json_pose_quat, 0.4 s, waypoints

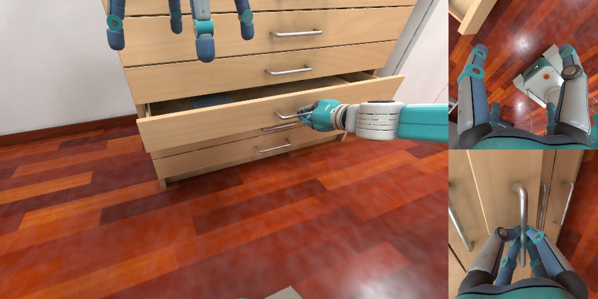R 564 -424 319, 91 -1 -42, -29 70 -65, 0, tips 0 -8 124, 6 0 126, 0 6 127, -6 0 127. L 412 -77 567, 0 0 -100, 0 -100 0, 126, tips 0 73 123, 73 0 123, 0 -73 123, -73 0 123. Camera 164 -29 607, 72 -27 -64, -34 -94 0
{"right": {"position": [0.564, -0.424, 0.319], "rotation": [0.497, -0.323, 0.777, -0.210], "gripper": 0.000, "thumb": [0.000, -0.008, 0.124], "index": [0.006, 0.000, 0.126], "middle": [0.000, 0.006, 0.127], "ring": [-0.006, 0.000, 0.127]}, "left": {"position": [0.412, -0.077, 0.567], "rotation": [0.000, 1.000, 0.000, -0.002], "gripper": 0.126, "thumb": [0.000, 0.073, 0.123], "index": [0.073, 0.000, 0.123], "middle": [0.000, -0.073, 0.123], "ring": [-0.073, 0.000, 0.123]}}

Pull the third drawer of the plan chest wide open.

{"right": {"position": [0.407, -0.424, 0.316], "rotation": [0.495, -0.323, 0.779, -0.210], "thumb": [0.000, 0.018, 0.104], "index": [-0.033, 0.000, 0.092], "middle": [0.000, -0.035, 0.092], "ring": [0.035, 0.000, 0.091]}}
